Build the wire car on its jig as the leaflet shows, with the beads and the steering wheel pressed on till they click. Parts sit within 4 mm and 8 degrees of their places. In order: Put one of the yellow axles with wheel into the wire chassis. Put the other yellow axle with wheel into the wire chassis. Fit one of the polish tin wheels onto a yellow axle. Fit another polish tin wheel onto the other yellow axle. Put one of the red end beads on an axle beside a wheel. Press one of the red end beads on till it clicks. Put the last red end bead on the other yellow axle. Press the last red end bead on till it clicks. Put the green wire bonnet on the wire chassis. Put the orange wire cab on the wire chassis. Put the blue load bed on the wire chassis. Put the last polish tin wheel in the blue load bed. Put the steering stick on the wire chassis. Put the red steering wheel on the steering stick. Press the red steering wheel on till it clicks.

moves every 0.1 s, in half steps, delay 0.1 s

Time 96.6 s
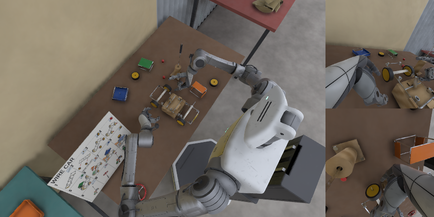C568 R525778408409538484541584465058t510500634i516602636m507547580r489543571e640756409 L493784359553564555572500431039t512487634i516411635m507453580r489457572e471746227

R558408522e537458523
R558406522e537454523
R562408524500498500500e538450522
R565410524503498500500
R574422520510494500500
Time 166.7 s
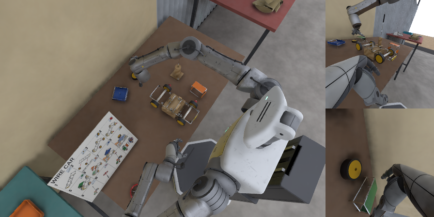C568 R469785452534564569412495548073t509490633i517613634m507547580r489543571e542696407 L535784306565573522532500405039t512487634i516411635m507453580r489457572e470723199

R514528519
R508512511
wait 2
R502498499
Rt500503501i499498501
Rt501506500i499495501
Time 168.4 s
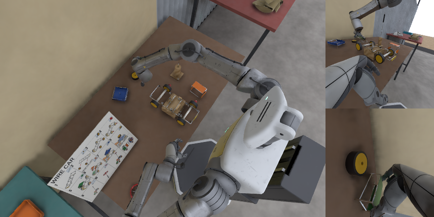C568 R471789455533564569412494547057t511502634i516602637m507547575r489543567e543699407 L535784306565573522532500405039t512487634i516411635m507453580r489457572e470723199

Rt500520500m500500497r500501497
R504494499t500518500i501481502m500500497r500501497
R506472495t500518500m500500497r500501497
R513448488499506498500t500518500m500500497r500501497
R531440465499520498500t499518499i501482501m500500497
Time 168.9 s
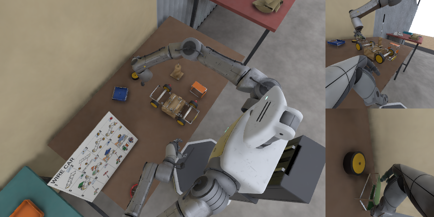C568 R472784454534564569413495548035t513516635i517588639m507547570r489545562e543694409 L535784306565573522532500405039t512487634i516411635m507453580r489457572e470723199

R549444442500532500500t500512498i501491498m500501498r500501498
R556448427500538500500t500511498i501492497m500501498r500502499
R548458440499534498500t500496500i500481498m500499512r500498511
R528476467t499496501i498491499
R511492492500508497500t500499501i499495499
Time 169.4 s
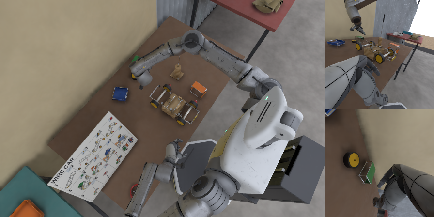C568 R483773440549565558427495568018t514522634i517568636m507546578r489543569e543685409 L535784306565573522532500405039t512487634i516411635m507453580r489457572e470723199

Rt501504500i500497499r500500502
Rt501506500i501495500
R503498500500500500500t501505500
Rt501505500i501495500
Rt501505500i500495500
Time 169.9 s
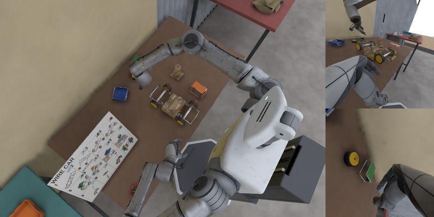C568 R483773440550564558427495568009t515529634i518563636m507547581r489543572e542685408 L535784306565573522532500405039t512487634i516411635m507453580r489457572e470723199

R503498500t501505500i500495500
Rt501504500i501495500
Rt501504500i501495500
Rt500504500
Rt501504500
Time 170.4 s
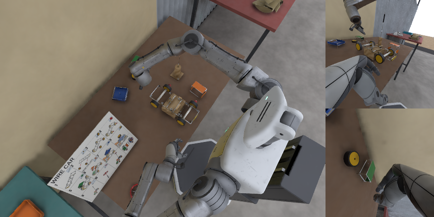C568 R483773440550564558427495568000t516536634i518555635m507547581r489543572e542685408 L535784306565573522532500405039t512487634i516411635m507453580r489457572e470723199

R503490500t501504500 L496498501500496500500
R503468500t501504500 L479494498502484499500
R503450500t501505500 L462490496502474496500
R503442498t501505500 L451490491504466495500
R503452498t501506500 L447490492505462494500
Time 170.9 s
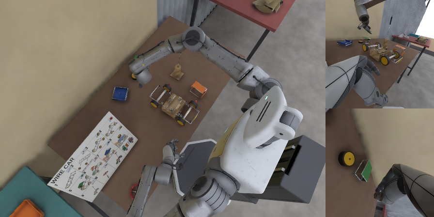C568 R483765440550565558427495568000t517541635i519554635m507547581r489543572e544679410 L527782306563571533546500411039t512487634i516411635m507453580r489457572e475722190

R503474500t500504499i500498499m500500499 L445488493506460495500
Rm500500498r500500498 L445488496505460496500
Rt501502499i499500500r500500499 L445488496504460495500e574534448
Rt501504499i500501500 L446488497504462495500e582546452
Ri500500501 L452490496505466496500e586552462
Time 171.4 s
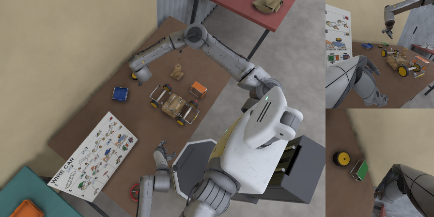C568 R483762440550565558427495568000t517541635i518555635m507547579r489543570e544677410 L512779305552566554573500431039t512487634i516411635m507453580r489457572e492728176

Rt501507498i501495498m500500499r500501498 L465492496505472496500e573546474
Rt501506498m500500497r500500497 L480496497
R503498500t500504499i500498499r500500497 L496498501501492502500
Rt501503499i500501500m500500499r500500499 L501500502
Rm500500501r500500501
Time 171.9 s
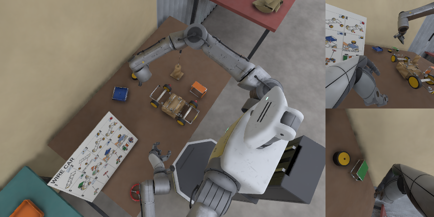C568 R483762440550564558427495568000t517541635i518553635m507547576r489544567e544677410 L507778305545564562581500441039t512487634i516411635m507453580r489457572e503734173

Rm500500502r500500502 L503498500500500500500
Rr500500502
hold
hold
B500493500
B500479500
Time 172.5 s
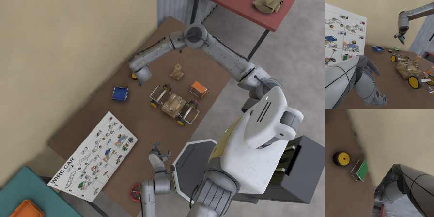C568 R483762440550564558427495568000t517540635i519553635m507547578r489544570e545677411 L507778305545564562581500441039t512487634i516411635m507453580r489457572e503734173

B500463500
B500451499
B500445499
Rt501503498 B500448500
Ri500502500 B500457500
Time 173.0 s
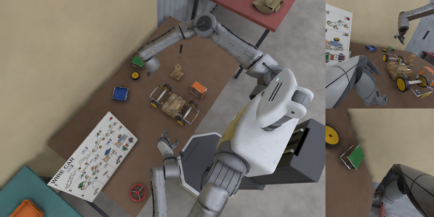C568 R498762460550565557427495569000t517540635i519553635m507547578r489544570e559677430 L522778325545565562581500441039t512487634i516411635m507453580r489457572e517734192

Rt501504499i500501500 B500472500
Rt501506499i500500499m500500498r500500498 B500488500
Rm500500497r500501497
Rt501505499i500501500
Rt501504499r500500499
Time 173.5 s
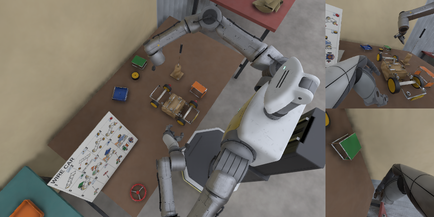C568 R501762465550564558427495568000t517540635i519553635m507547575r489544567e563677435 L525778330545564562581500441039t512487634i516411635m507453580r489457572e521734198

hold
Ri500502500m500500501r500500501
Rt501503498r500500501
hold
Rt501504499i500501500
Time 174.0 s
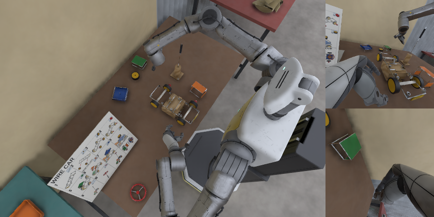C568 R501762465550564558427495568000t517540634i519553635m507547576r489544568e563677435 L525778330545564562581500441039t512487634i516411635m507453580r489457572e521734198

Rt501505499m500500499r500500499
Ri500501500
R494500499494498505500t499496500i499510502
R480502497484496512500t495473503i497535504m500500502r500500502
R469504498474494519500t493456500i498555500m500500505r500499504
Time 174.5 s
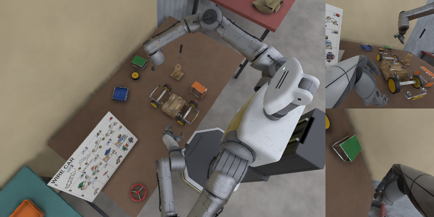C568 R499763465547569555427496568006t515532636i518563637m507547575r489544567e564677436 L525778330545564562581500441039t512487634i516411635m507453580r489457572e521734198

R464506499469494523500t493456496i499552496r500499504
R463508500468492524500t496473495i500531494
R462508498468492524500
R462508498468492524500t500497500
R462508498466492525500i500504499
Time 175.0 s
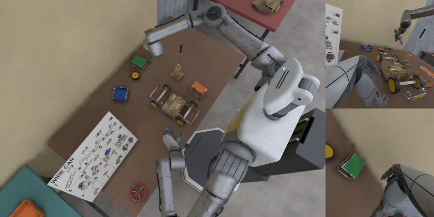C568 R488766463530588536423500564074t508488632i517609635m507547580r489543571e570680442 L525778330545564562581500441039t512487634i516411635m507453580r489457572e521734198

R463508500467492526500
R463508500467492526500t500501500i500503499
R463510497466492525500
R462512498466492525500t500501501
R460512500467492526500i500501500
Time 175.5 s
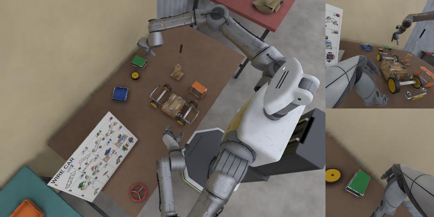C568 R477769461509599510419502558074t509489633i517611635m507547580r489543571e575688446 L525778330545564562581500441039t512487634i516411635m507453580r489457572e521734198

R462512498467492526500
R464510499471492524500
R468510501474494522500
R480506500482496516500
R493502500
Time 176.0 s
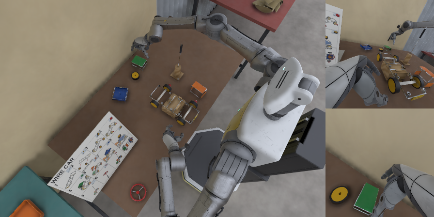C568 R467772460492599486415501553073t509490633i517612634m507547580r489543571e577701446 L525778330545564562581500441039t512487634i516411635m507453580r489457572e521734198

hold
hold
R502522496498500501500
R500546493
R498564491
